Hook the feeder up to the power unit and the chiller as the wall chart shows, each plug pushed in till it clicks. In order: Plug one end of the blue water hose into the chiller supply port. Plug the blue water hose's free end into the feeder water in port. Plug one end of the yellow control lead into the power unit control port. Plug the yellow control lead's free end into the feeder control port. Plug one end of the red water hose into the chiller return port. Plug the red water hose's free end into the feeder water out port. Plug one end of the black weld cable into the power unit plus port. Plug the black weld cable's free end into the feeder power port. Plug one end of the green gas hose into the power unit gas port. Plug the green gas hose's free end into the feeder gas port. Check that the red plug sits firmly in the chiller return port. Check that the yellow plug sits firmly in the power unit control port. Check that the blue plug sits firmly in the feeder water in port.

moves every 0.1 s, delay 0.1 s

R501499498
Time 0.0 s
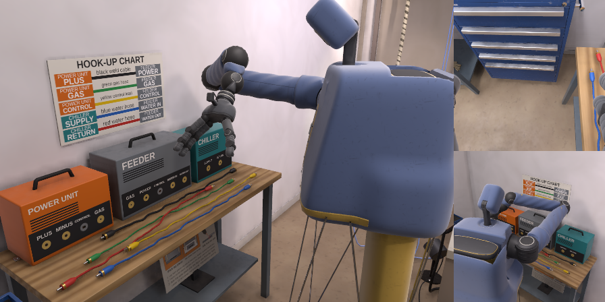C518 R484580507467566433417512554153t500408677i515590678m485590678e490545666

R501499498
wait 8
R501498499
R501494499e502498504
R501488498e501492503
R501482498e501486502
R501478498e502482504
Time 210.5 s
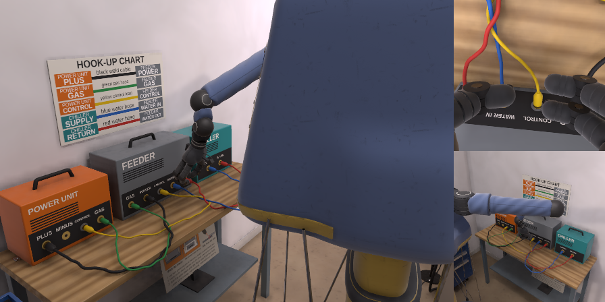C518 R459642595471592527441505419028t500474658i515524660m485525660e556515639

R457504465496499503500e454506493
R457504466497499503500
R457503465497499503500
R457506465496499503500
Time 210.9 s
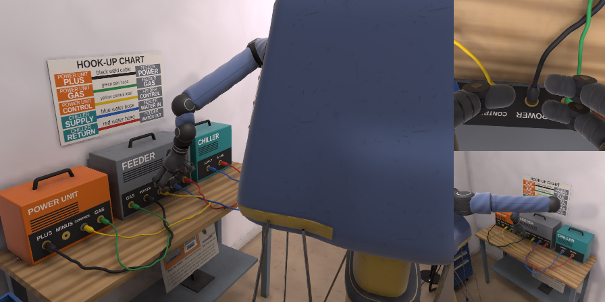C518 R440644582467592522442499418028t500474658i515524660m485525660e535517636

R457504466496499502500e459509487
R457504466497499501500e454506484
R455503465497500499500e449505480
R456504465497500496500e445505474
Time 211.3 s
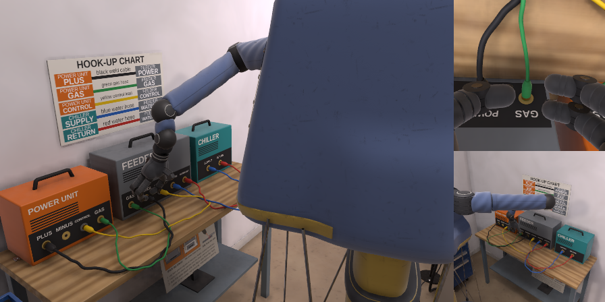C518 R422647567465592517443494418028t500474658i515524660m485525660e514521630

R456503466497501493500
R456504466497501490500
R456503466497501489500
R456504466497501489500e444504459
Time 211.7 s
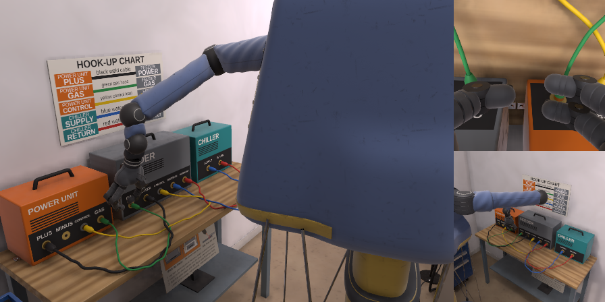C518 R403650553474596513442495419028t500474658i515524660m485525660e489522617

R457505467497501490500e448503458
R462505470497500493500
R468505475498500496500
R479505483
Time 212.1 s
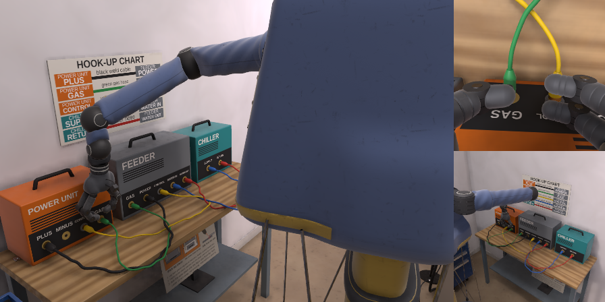C518 R385652540488599509441500420028t500474658i515524660m485525660e468524600

R487505488
R494503494
hold
hold
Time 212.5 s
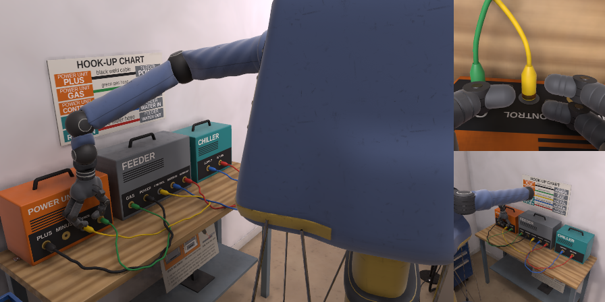C518 R378655535490599508441500420028t500474658i515524660m485525660e462527594

hold
R501504498500499500500
R501510499500498500500
R501513499500497500500
